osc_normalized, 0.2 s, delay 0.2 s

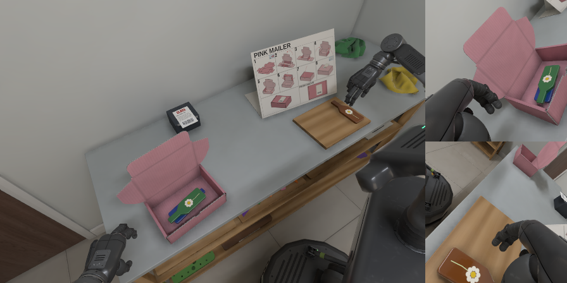R 217 -644 858, 0 0 -100, 44 90 0, 66, tips 15 6 124, 24 88 125, 6 87 125, -10 40 66, -21 39 60. L 584 306 942, 15 -21 -97, -55 79 -26, 50, tips 15 -15 124, 23 -79 125, 7 -79 125, -10 -40 66, -21 -39 59. Base. Camera 283 287 1561, 39 -49 -78, -84 -54 -8

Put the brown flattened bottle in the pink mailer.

[-0.003, 0.000, -0.167, 0.000, 0.000, 0.000, -0.39, 0.000, 0.000, 0.000, 0.000, 0.000, 0.000, 0.000, 0.000, 0.000, 0.000, 0.000, 0.000, 0.000, 0.000, 0.000, 0.000, 0.000, 0.000, 0.000, 0.000, 0.000, -0.03, 0.000, 0.000, 0.000, 0.000, 0.000, 0.000, 0.000, 0.000, 0.000, 0.000, 0.000, 0.000, 0.000, 0.000, 0.000, 0.000, 0.000, 0.000]
